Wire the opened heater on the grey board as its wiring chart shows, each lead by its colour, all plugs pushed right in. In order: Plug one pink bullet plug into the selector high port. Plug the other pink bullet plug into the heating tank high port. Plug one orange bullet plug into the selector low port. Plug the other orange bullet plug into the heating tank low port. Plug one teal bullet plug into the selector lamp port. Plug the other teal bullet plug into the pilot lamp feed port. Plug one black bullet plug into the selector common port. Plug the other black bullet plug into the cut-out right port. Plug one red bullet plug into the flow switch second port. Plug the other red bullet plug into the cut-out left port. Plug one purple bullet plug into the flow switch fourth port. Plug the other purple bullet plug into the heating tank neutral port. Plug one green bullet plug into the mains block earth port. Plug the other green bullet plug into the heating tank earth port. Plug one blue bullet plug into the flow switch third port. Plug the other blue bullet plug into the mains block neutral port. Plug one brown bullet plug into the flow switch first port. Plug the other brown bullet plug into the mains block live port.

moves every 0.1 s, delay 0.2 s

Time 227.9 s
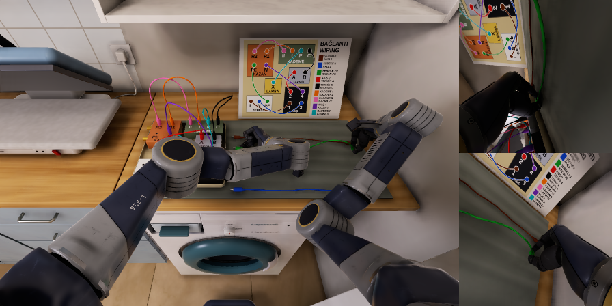C548 R602623363509600499509500600001t516535624i516557626m507545563r490543556l478542551e552614293 L512634372423561520476501403000t515462624i516441627m506456571r490460563l479461556e475578308 E500548

R486493501501499503500 L493468490498499490500t502481493i504523491m500500497l500499498e474480513
R487493501501499503500 L491460486498498485500t502484494i504520492m500500497r500499497l500499498
R488493501500500503500 L490459485498498482500t502481493i503523491m500500497
R486491502500500503500 L489460485498498482500t504478491i502525489m500500497r500499498l500499499
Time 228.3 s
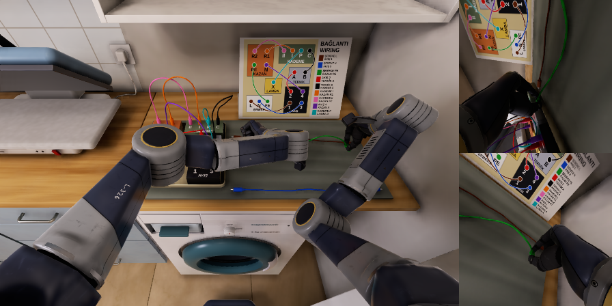C549 R596621364504600500509500600001t515535624i516557626m507545563r490543556l478542551e550613294 L510627369428568518477501403000t515463624i516442627m506456567r490460559l479460553e467574311 E500548

R480487504500499505500e492490508 L489462485497497482500t505475490i500527488m500499498l500499499e465487504
R475482506500499508500 L489463487497497482500t510473489i500529486r499499499e467489502
R473479508501499509500 L489465489497498482500t511473489i504528487m500499499r499499499l500499499e468493500
R472479508501499510500 L489468491497498482500e469497498
